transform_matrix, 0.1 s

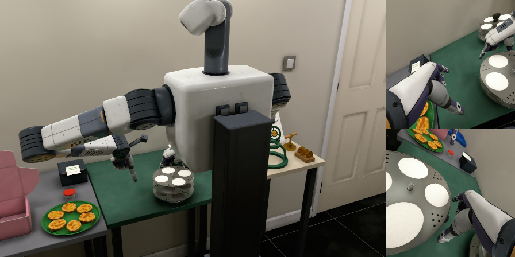R 540 -41 68, 0 0 -100, 42 91 0, 71, tips 15 -12 123, 15 105 124, 6 43 74, -10 40 66, -21 39 59. L 451 173 156, 0 -26 -97, -100 0 0, 71, tips 15 12 123, 16 -106 124, 6 -44 74, -10 -40 66, -22 -39 60. Base. Camera -887 499 937, 84 -38 -39, -41 -91 1
right matrix: -0.906 0.424 -0.002 0.540 0.424 0.906 0.000 -0.041 0.002 -0.001 -1.000 0.068; gripper: 0.071; thumb: 0.015 -0.012 0.123; index: 0.015 0.105 0.124; middle: 0.006 0.043 0.074; ring: -0.010 0.040 0.066; little: -0.021 0.039 0.059
left matrix: 0.005 -1.000 -0.001 0.451 -0.966 -0.005 -0.259 0.173 0.259 0.002 -0.966 0.156; gripper: 0.071; thumb: 0.015 0.012 0.123; index: 0.016 -0.106 0.124; middle: 0.006 -0.044 0.074; ring: -0.010 -0.040 0.066; little: -0.022 -0.039 0.060
base: 0.000 0.000 0.000

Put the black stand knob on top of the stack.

right matrix: -0.906 0.424 -0.003 0.540 0.424 0.906 0.000 -0.041 0.002 -0.001 -1.000 0.066; gripper: 0.060; thumb: 0.015 -0.001 0.124; index: 0.015 0.093 0.125
left matrix: 0.005 -1.000 -0.001 0.451 -0.966 -0.004 -0.259 0.173 0.259 0.002 -0.966 0.155; thumb: 0.015 0.011 0.123; ring: -0.010 -0.040 0.065; little: -0.021 -0.039 0.060
